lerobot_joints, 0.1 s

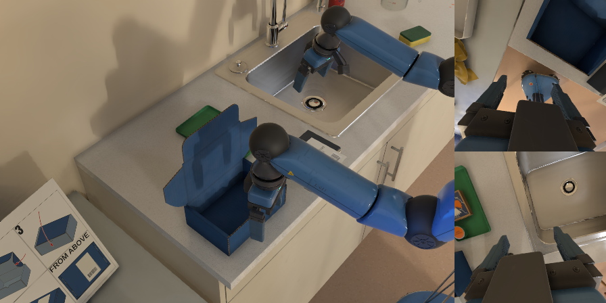R joints 5 27 82 -5 -93 18, 646 -287 147, 26 -11 -96, -40 -92 0, 94. L joints 3 26 89 0 -115 -3, 574 241 167, 0 0 -100, 0 -100 0, 94. Torso joints 845. Base. Camera 341 881 1049, 32 -63 -71, -91 -42 -3
{"right_j1.pos": 5.1, "right_j2.pos": 27.3, "right_j3.pos": 81.6, "right_j4.pos": -5.1, "right_j5.pos": -93.5, "right_j6.pos": 17.6, "right_grip.pos": 100, "left_j1.pos": 3.0, "left_j2.pos": 25.8, "left_j3.pos": 89.3, "left_j4.pos": 0.0, "left_j5.pos": -115.1, "left_j6.pos": -3.0, "left_grip.pos": 100, "t1.pos": 845.0, "forward.pos": 0.0, "left.pos": 0.0, "turn_left.pos": 0.0}

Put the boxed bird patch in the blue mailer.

{"right_j1.pos": 5.1, "right_j2.pos": 27.3, "right_j3.pos": 81.5, "right_j4.pos": -5.1, "right_j5.pos": -93.4, "right_j6.pos": 17.6, "right_grip.pos": 100, "left_j1.pos": 3.0, "left_j2.pos": 25.9, "left_j3.pos": 89.2, "left_j4.pos": 0.0, "left_j5.pos": -115.0, "left_j6.pos": -3.0, "left_grip.pos": 100, "t1.pos": 845.0, "forward.pos": 0.6, "left.pos": 0.0, "turn_left.pos": 0.1}
